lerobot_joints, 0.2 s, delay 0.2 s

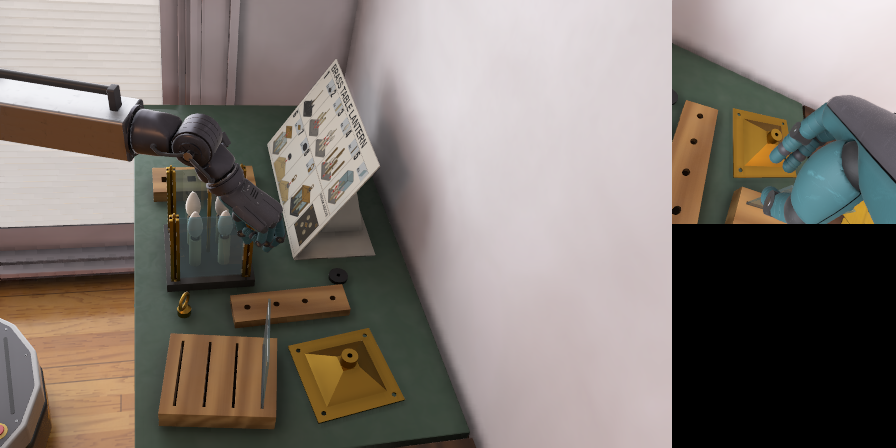R joints 32 94 219 -2 -56 3, 741 -422 1040, 0 -1 -100, 82 -57 0, 22, tips 15 29 122, 24 66 123, 6 66 123, -9 31 79, -18 32 70. Torso joints 697. Base. Camera 410 -1237 1906, 38 64 -67, 91 -39 15
{"j1.pos": 32.0, "j2.pos": 93.5, "j3.pos": 219.1, "j4.pos": -2.3, "j5.pos": -56.4, "j6.pos": 2.9, "grip.pos": 24, "thumb_x.pos": 14.7, "thumb_y.pos": 28.9, "thumb_z.pos": 122.1, "index_x.pos": 23.7, "index_y.pos": 66.0, "index_z.pos": 123.0, "middle_x.pos": 6.4, "middle_y.pos": 66.4, "middle_z.pos": 123.3, "ring_x.pos": -8.7, "ring_y.pos": 31.1, "ring_z.pos": 78.5, "little_x.pos": -17.7, "little_y.pos": 32.0, "little_z.pos": 69.7, "t1.pos": 696.8, "forward.pos": 0.0, "left.pos": 0.0, "turn_left.pos": 0.0}

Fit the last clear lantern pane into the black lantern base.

{"j1.pos": 41.5, "j2.pos": 91.8, "j3.pos": 276.6, "j4.pos": 13.4, "j5.pos": -56.7, "j6.pos": -22.9, "grip.pos": 24, "thumb_x.pos": 14.8, "thumb_y.pos": 28.8, "thumb_z.pos": 121.9, "index_x.pos": 23.7, "index_y.pos": 65.9, "index_z.pos": 123.0, "middle_x.pos": 6.4, "middle_y.pos": 66.5, "middle_z.pos": 123.3, "ring_x.pos": -8.5, "ring_y.pos": 31.1, "ring_z.pos": 77.5, "little_x.pos": -17.6, "little_y.pos": 32.2, "little_z.pos": 70.5, "t1.pos": 696.8, "forward.pos": 0.0, "left.pos": 0.1, "turn_left.pos": 0.0}
